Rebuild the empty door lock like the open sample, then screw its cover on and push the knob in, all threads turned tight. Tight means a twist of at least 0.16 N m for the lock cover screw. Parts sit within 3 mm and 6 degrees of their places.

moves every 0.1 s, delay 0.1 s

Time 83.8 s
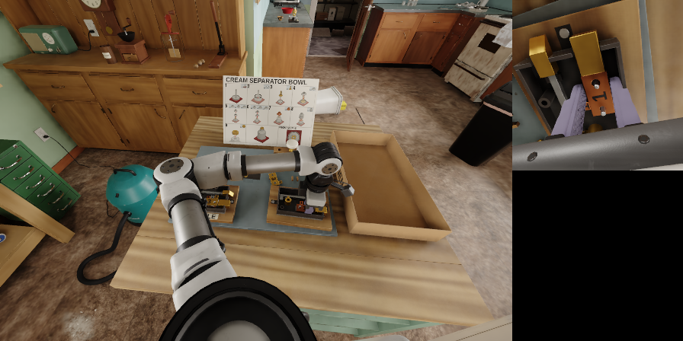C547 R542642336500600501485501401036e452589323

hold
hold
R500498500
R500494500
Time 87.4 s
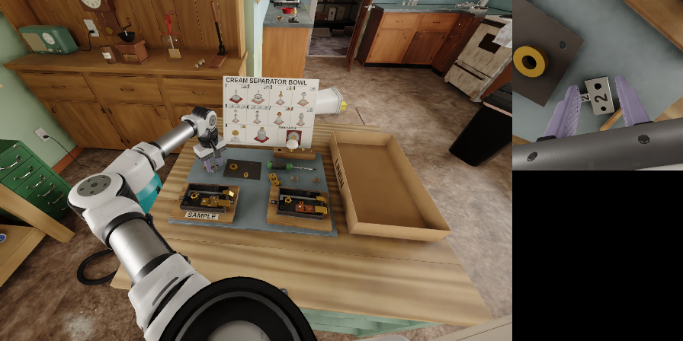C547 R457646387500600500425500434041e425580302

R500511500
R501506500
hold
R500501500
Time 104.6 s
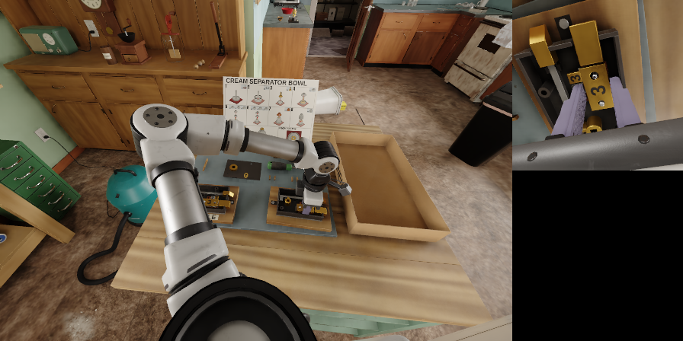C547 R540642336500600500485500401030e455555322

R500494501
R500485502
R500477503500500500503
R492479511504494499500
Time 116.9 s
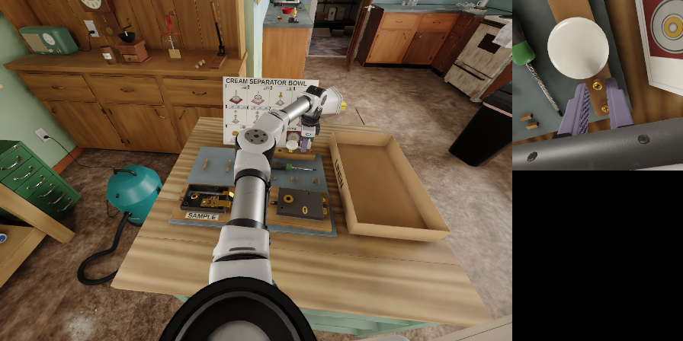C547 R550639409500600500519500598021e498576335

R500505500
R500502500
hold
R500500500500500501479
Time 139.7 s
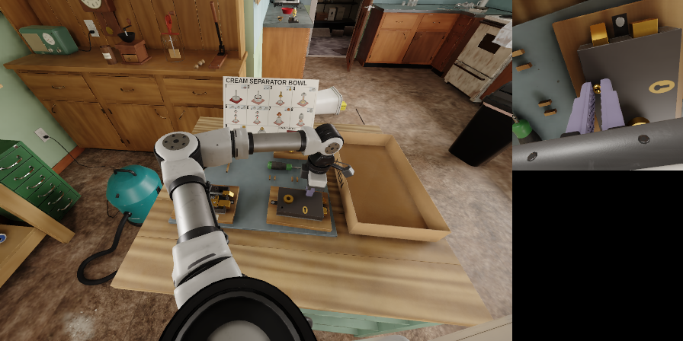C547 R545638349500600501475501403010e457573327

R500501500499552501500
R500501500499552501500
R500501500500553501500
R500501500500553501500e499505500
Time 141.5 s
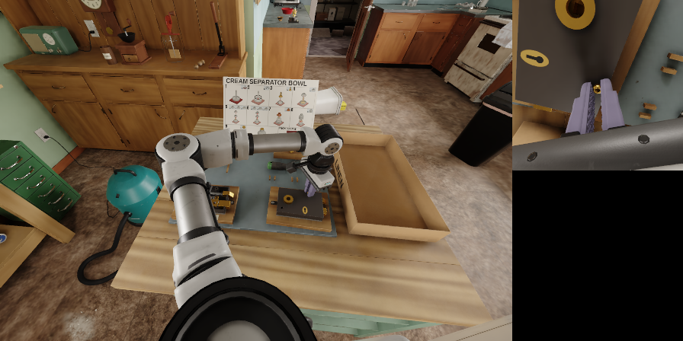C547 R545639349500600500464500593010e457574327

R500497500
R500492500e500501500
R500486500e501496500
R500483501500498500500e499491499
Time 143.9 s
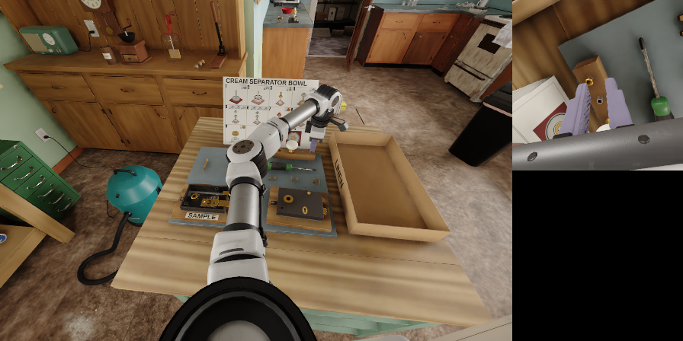C547 R559634405503600506477506403020e494584335

R500512507496490502500
R499506504499496501500
hold
hold
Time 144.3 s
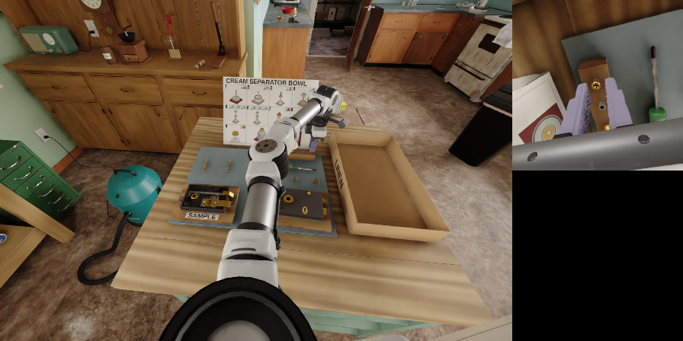C547 R559638407500600499490499401020e507583334

hold
R500501501
R500504501
R500506501
R499506501
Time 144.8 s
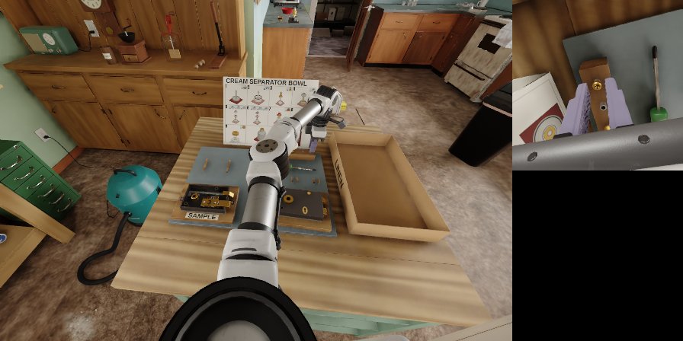C547 R559639408500600500489500401020e507583334

R500505500
R500504500
hold
R500501500
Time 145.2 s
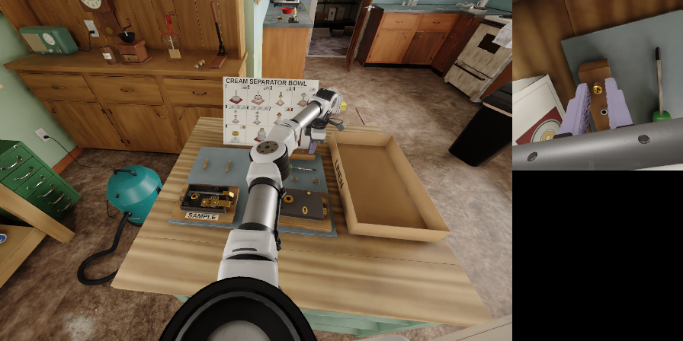C547 R559641408500600500489500401020e507584334

R500501500500500500481
hold
R500500500
hold
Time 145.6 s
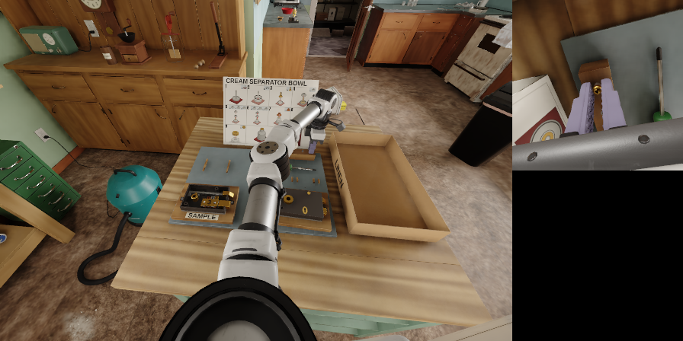C547 R559641408500600500489500401010e507584334

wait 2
R500497500
R500493500
R500489500
R500485499500499500500
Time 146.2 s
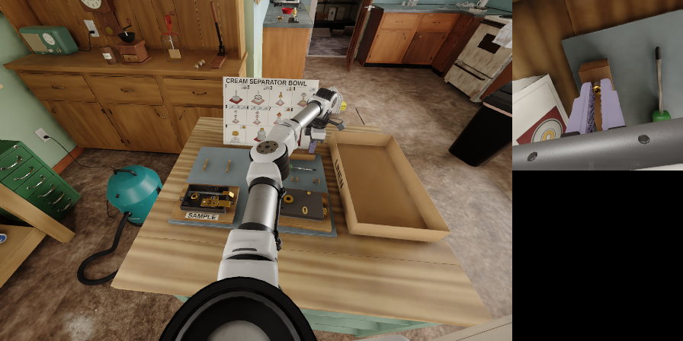C547 R559640408500600500489500401010e507584334

R497479495500494500500
R494476489500487500500
R489483479500475500500
R484492470500464500500e453511500
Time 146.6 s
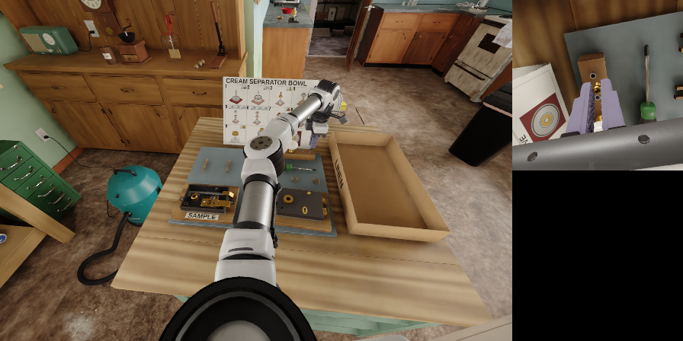C547 R557632406500600500499500400010e502581334

R481498465499458499500e452519497
R481499464499456499500e457516495
R481500464499456500500e458504493
R481500464499457500500e459495492
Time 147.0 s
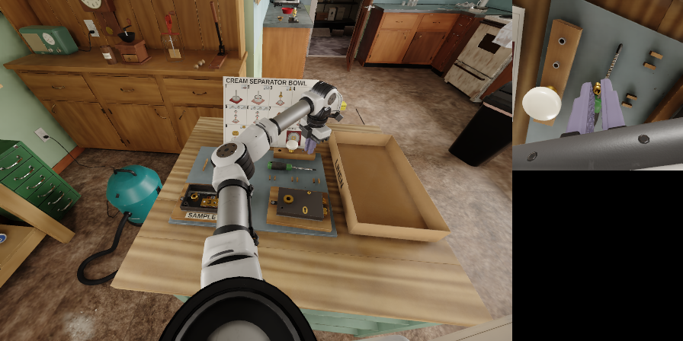C547 R550629392500600501554500416010e482586334

R481501464499457500500e462494491
R481501464499456500500e465496490
R481501464500456500500e465492488
R481501464500456500500e467494487
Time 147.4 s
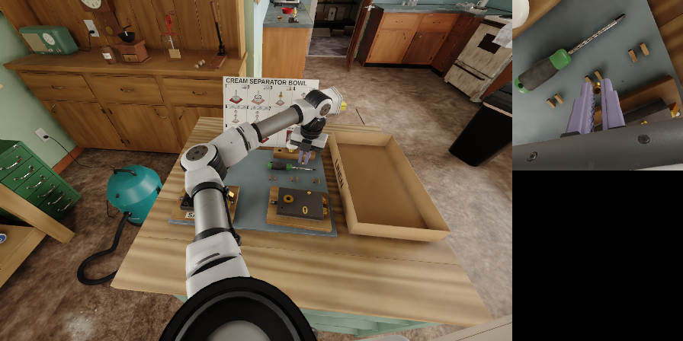C547 R542629376500600500594500465010e466584330

R481500464499456499500e471500487
R482502464499457499500
R482500465499457500500e471491485
R481500464499456500500e472485484
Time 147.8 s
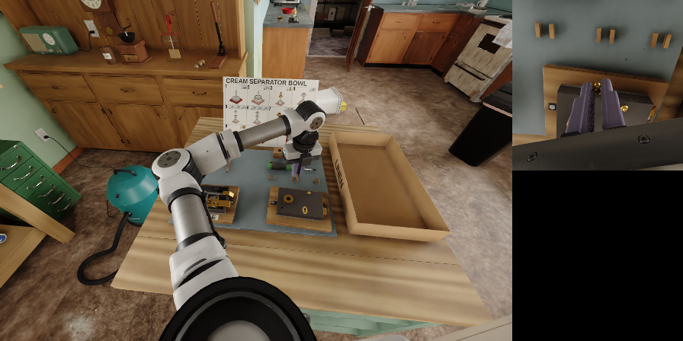C547 R534629361500600501596500528010e452584324

R481500464499456500500
R481501465499457500500
R482502465500458500500
R483503467500460500500
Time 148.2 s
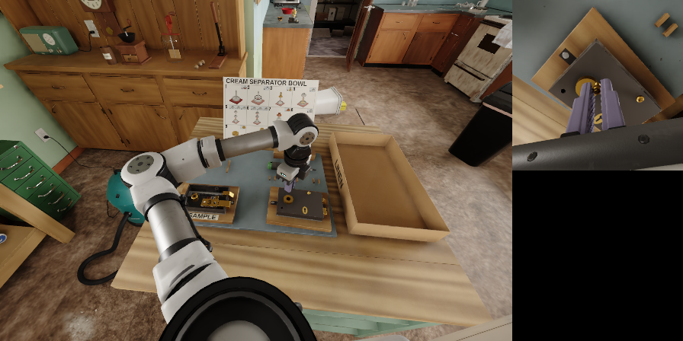C547 R525630346500600500560500580010e440580317

R488511477499471499500
R493518487499483499500
R497514495500492500500
hold
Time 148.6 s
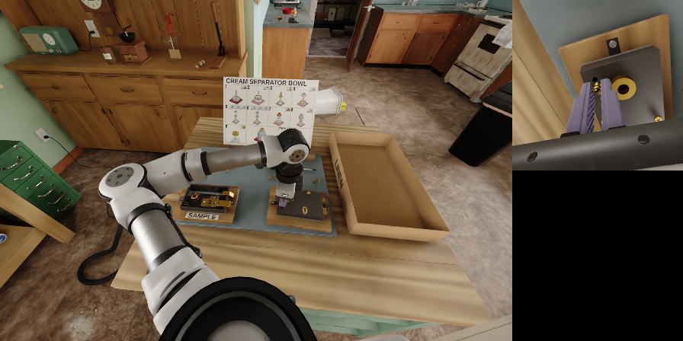C547 R520634335500600500520500598010e433583310

hold
hold
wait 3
R501501500
hold
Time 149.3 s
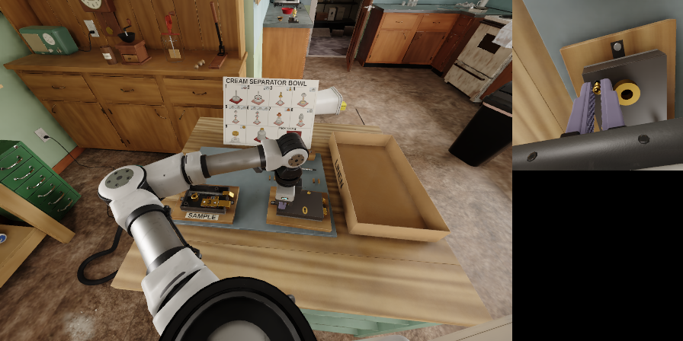C547 R520635335500600500518500598010e433583310

R500501500
R500502501
R500503500
R500504500
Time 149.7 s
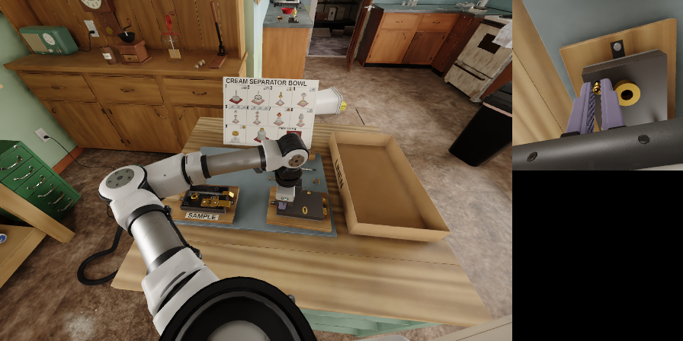C547 R520636335500600500518500598010e433583310

R500504500
R500504500
R500504500
R500504500
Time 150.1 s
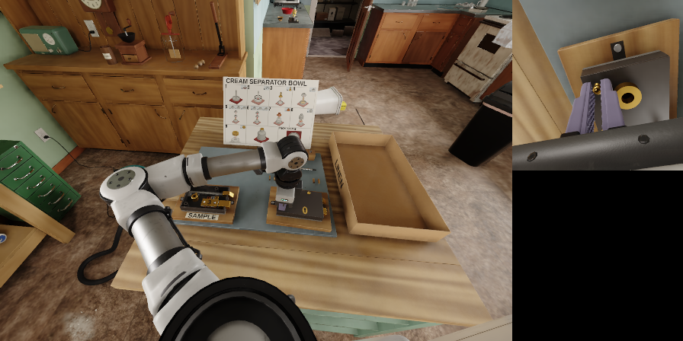C547 R520637335500600500518500598010e433584310

R500504500
R500503500
R500500500
hold
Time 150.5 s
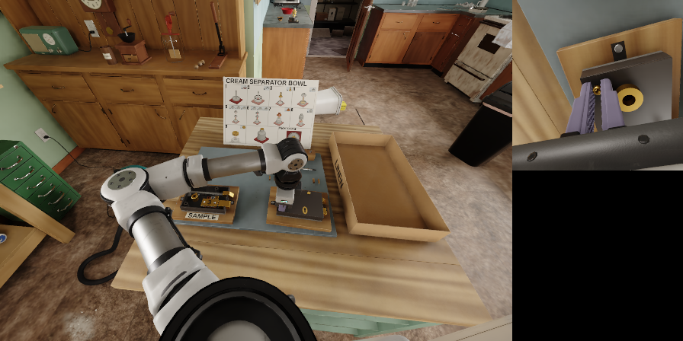C547 R520638335500600500518500598010e433585310

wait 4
R500500500500523501500
R500500500500545501500
R500500500500554501500
R500500500500555500500e501498500
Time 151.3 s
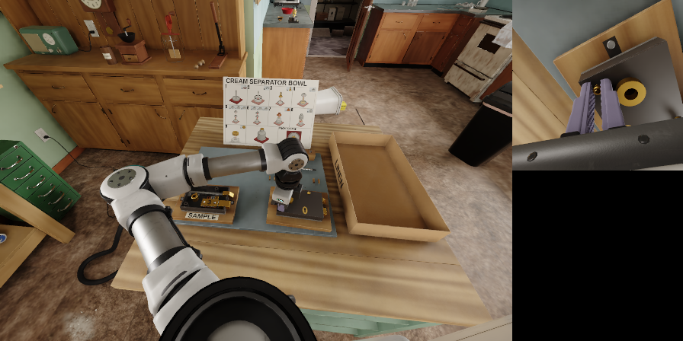C547 R520638335500600500548500588010e433583310

R500500500500555501500
R500500500500555501500
R500500500500555501500e500500500
R500500500500555501500
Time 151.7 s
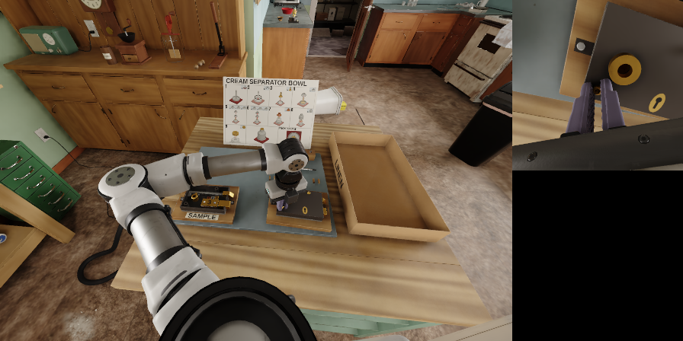C547 R520639335500600501597500525010e433582310

R500500500500555501500
R500500501500555501500
R500500501500555501500
R500500501500555501500e500501500
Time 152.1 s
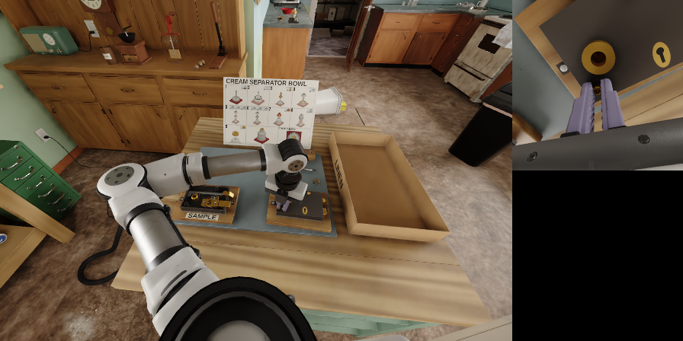C547 R520639335500600501585501447010e433581310

R500500500500555500500
R500500500500555500500
R500500500500555501500
R500500501500555501500
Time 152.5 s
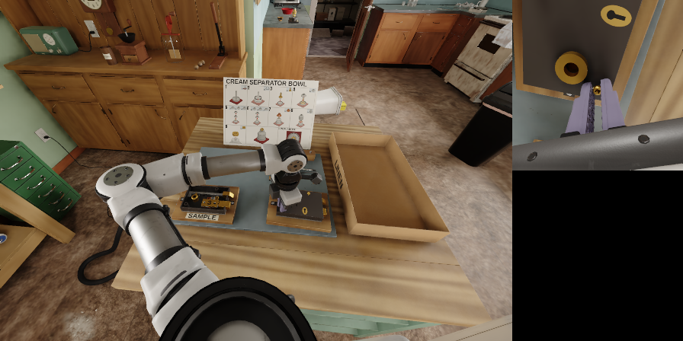C547 R520639335501600501520501402010e433581310

R500500501500555501500e499501500
R500500501500555500500
R500500500500555500500
R500500500501555501500
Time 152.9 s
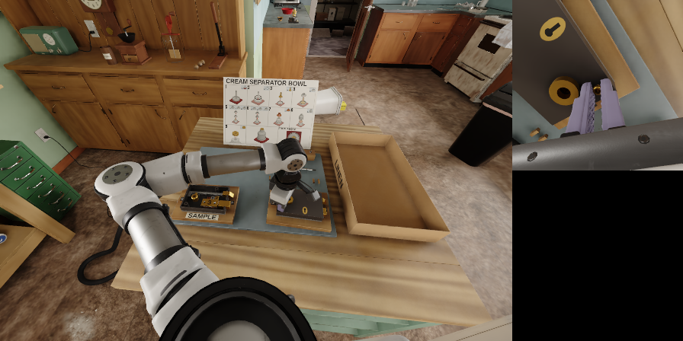C547 R520639335501600500442501418010e433580310

R500500500501555501500
R500500500500555501500e501500501
R500500500500555501500
R500500500500555501500
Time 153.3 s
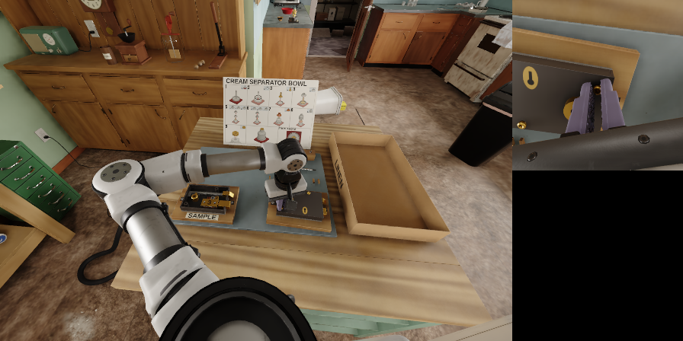C547 R520639335501600500401501486010e433579310

R500500500500555501500
R500500500500555501500
R500500500500555501500e500500501
R500500500500551500500
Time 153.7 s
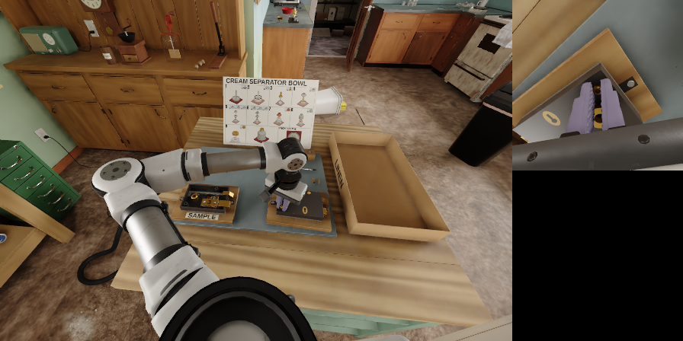C547 R520639335500600500422501562010e433577310

R500500500500532500500
R500500500500512500500
hold
hold
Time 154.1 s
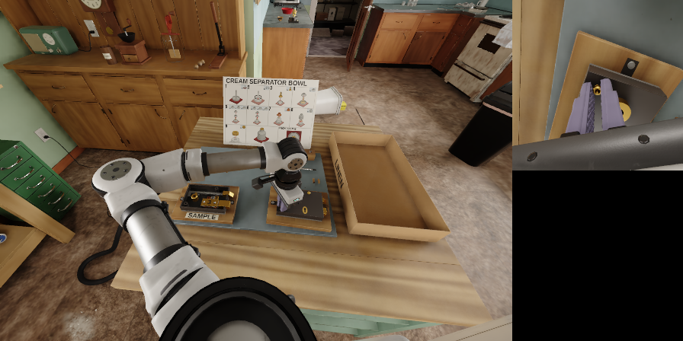C547 R520639335500600499460501592010e433578310

R500500500500500500510
R500500500500500500504
R500500500500497500500
R500500500500479500500
R500500500500459500500
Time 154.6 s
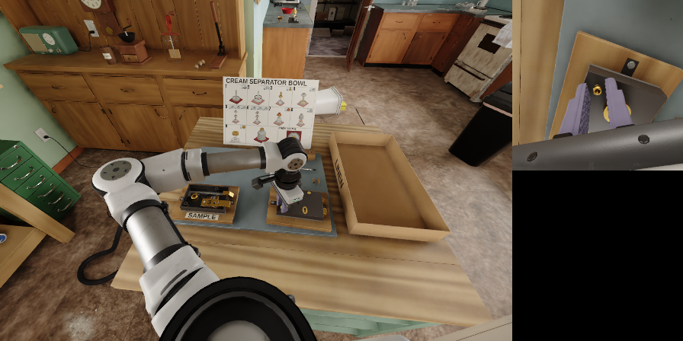C547 R520639335500600499459501591019e433578310

R500500500500449500500e501501501
R500500500500448500500
R500500500500448500500
R500500500500447500500e500501501
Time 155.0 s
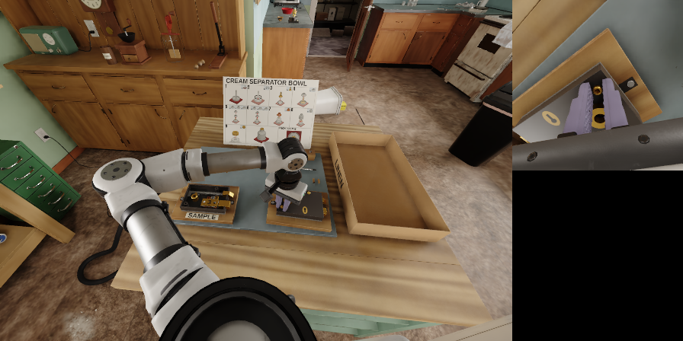C547 R520639335500600500411500545014e433578310

R500500500500447500500
R500500500500448500500
R500499500500448500500e500503500
R500499500500448500500
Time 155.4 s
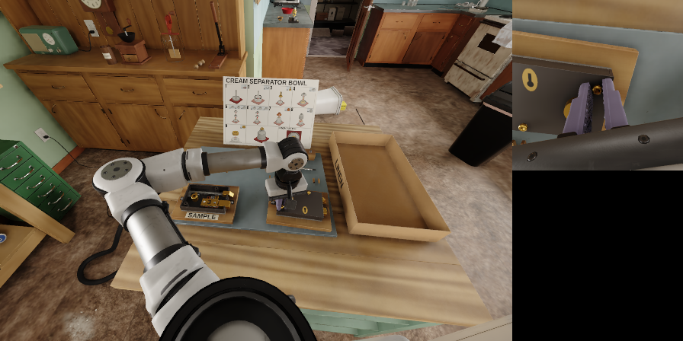C547 R520638335500600500405500470014e433577311

R500500500500448500500
R500500500500447500500
R500500500500447499500
R500500500500448499500
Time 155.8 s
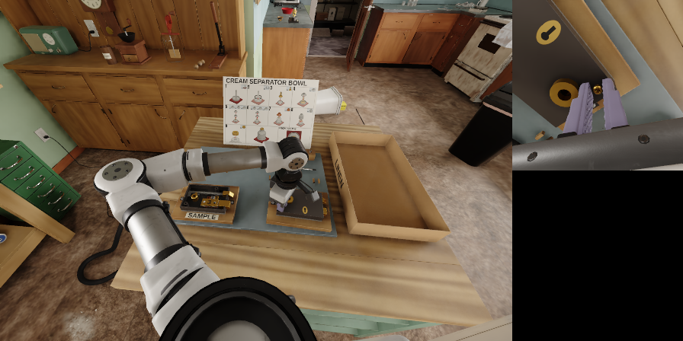C547 R520638335500600499453499412014e433578311

R500500500500448500500e498505499
R500500500500448500500
R500500500500448500500
R500500500500447500500
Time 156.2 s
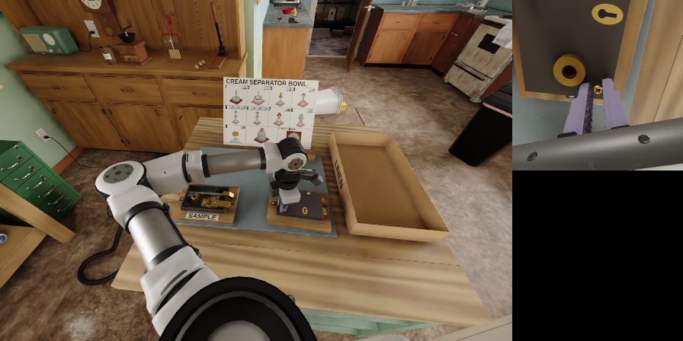C547 R520639335500600499528499404014e433580310

R500500500500447500500
R500500500500448500500
R500500500500448500500
R500499500500448500500
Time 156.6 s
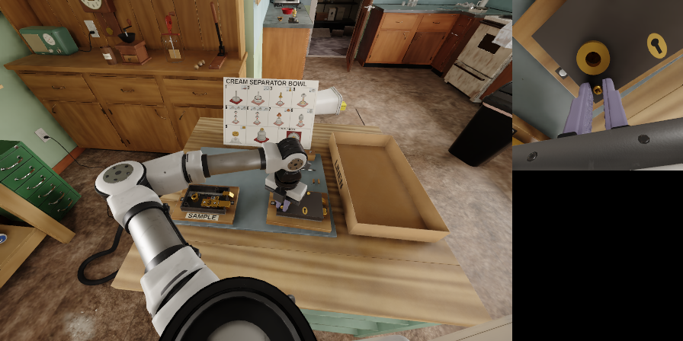C547 R520639335500600499588499452014e433580310

R500499500500448500500
R500500500500447500500e500504500
R500500500500447500500
R500500500500448500500
